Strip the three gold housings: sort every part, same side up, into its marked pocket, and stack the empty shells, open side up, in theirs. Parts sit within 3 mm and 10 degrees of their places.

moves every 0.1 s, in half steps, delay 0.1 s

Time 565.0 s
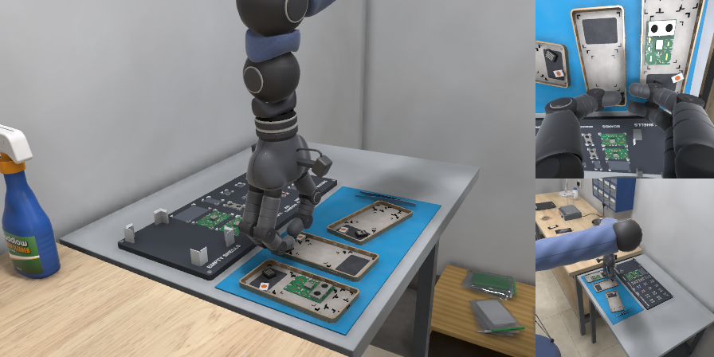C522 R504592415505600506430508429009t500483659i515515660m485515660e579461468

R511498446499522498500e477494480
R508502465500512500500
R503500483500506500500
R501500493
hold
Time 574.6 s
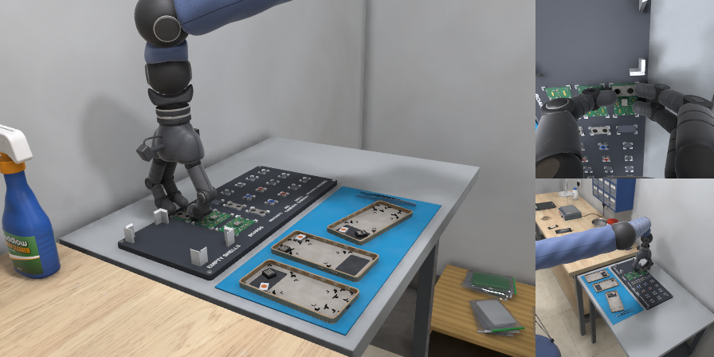C522 R456596457500600500423500564023t500477659i515523660m485523660e561475456

Rt500503500i500500499m500495501
Rt500504499i500501499m500495500
Rt500504500m500495500
Rt500503500m500495500
Rt500503500m500495500
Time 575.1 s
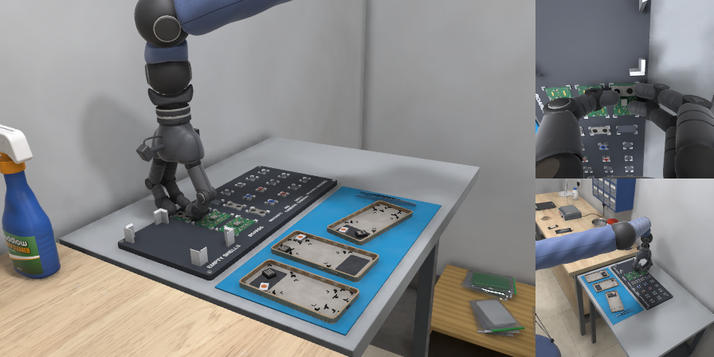C522 R456596457500600500423500564015t500482658i515522660m485515660e561475457

Rt500503500m500495500
Rt500503500m500495500
Rt500504500m500496500
hold
Rt500504500
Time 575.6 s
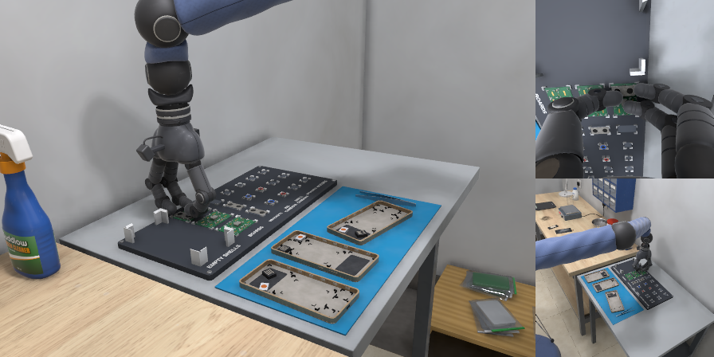C522 R456596457500600500423500564007t500486659i515523660m485508660e561475456

Rt500504500
Rt500504500
Rt500499500i500499500m500499500
Ri500498500
Rt500499499
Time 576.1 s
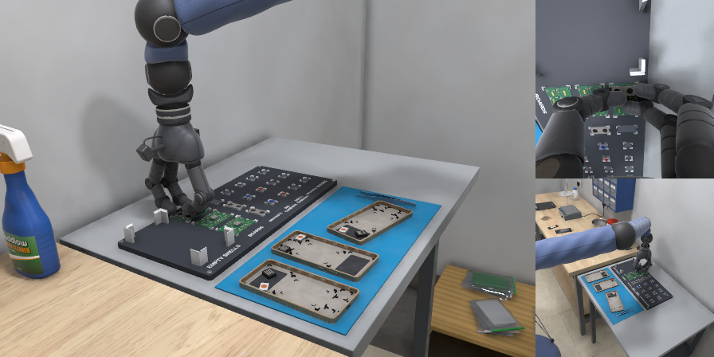C522 R456596457500600500423500564001t500491659i515522660m485507660e561475456

Rm500498499
hold
hold
Rt500498500m500501500
Rt500492501i500502500m500510501
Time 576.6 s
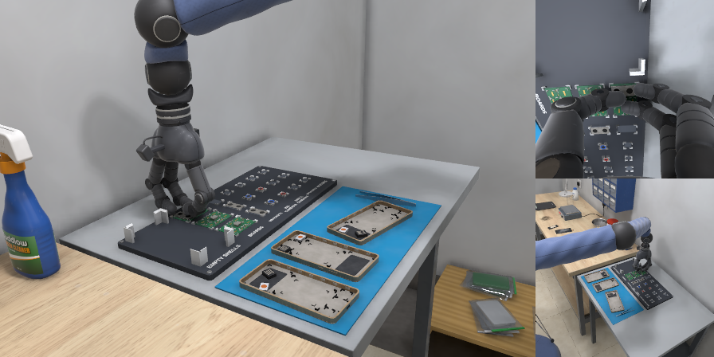C522 R456596457500600500423500564001t500490658i515522660m485505660e561475456

Rt500484501i500504500m500518501
Rt500484501i500505500m500517500
Rt500488500i500504500m500514500
Rt500492501
Rt500497500
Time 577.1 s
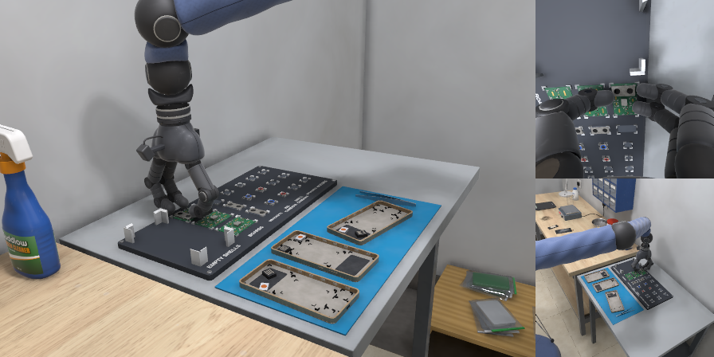C522 R457596457500600500423500564031t500472659i515527660m485525660e561475457

hold
Rt500501500
hold
Rt500501500
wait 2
R500498496500502500500
R502498495500504500500
hold
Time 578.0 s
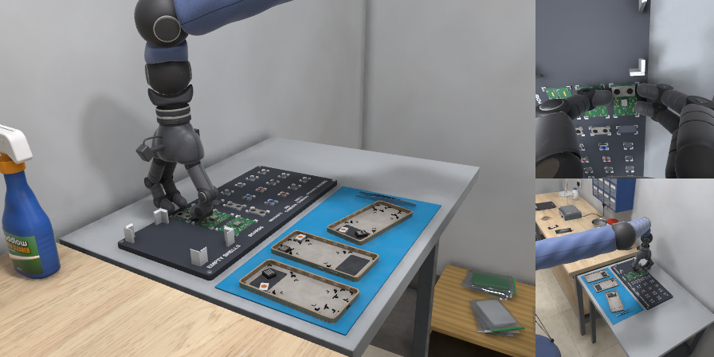C522 R456597457500600500424500564034t500471659i515527660m485527660e561475457

R501498497
hold
Rt500505500i500495500m500495500
hold
Rt500505500i500495500m500495500
Rt500499500i500499500m500495500
Ri500499499m500495500
